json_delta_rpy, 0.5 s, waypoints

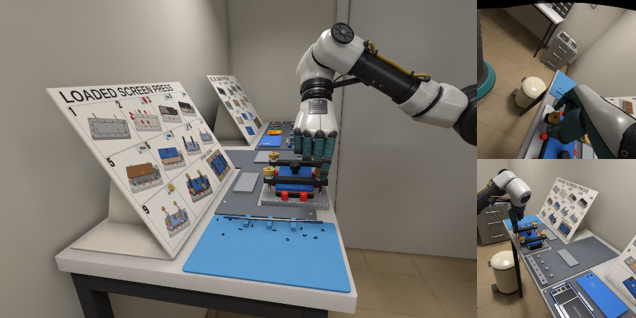R 580 -294 61, 0 0 -100, 22 97 0, 19, tips 15 23 124, 15 71 126, 6 43 74, -10 40 66, -21 39 60. Base. Camera 719 171 240, 5 -95 -31, -100 -4 -6

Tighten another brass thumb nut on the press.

{"arm": {"position": {"x": 0.1, "y": -0.1, "z": 0.0}, "rotation": {"roll": 0.0, "pitch": -0.1, "yaw": -4.3}, "grip": 0.09, "thumb": {"thumb_x": 0.1, "thumb_y": 6.1, "thumb_z": -0.5}, "index": {"index_x": 0.1, "index_y": -7.9, "index_z": -0.4}, "middle": {"middle_x": -0.1, "middle_y": 0.1, "middle_z": 0.3}, "ring": {"ring_x": 0.0, "ring_y": 0.0, "ring_z": -0.1}, "little": {"little_x": 0.3, "little_y": 0.0, "little_z": 0.2}}, "base": {"forward": 0.1, "left": 0.2, "turn_left": 0.0}}
